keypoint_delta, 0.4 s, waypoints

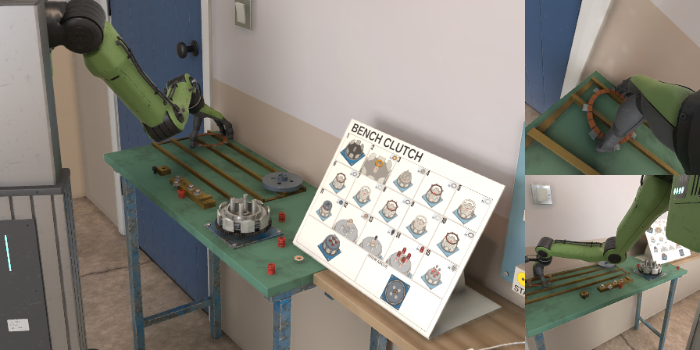R -165 833 2203, -1 100 1, 76 0 65, 96, tips 16 -9 123, 21 115 119, 4 115 120, -13 117 116. Base. Camera 844, 0 40 92, 100 -1 0

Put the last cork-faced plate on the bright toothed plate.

R500500500504500503497500497t499508502i500500501m500499501r500500501 B500500500
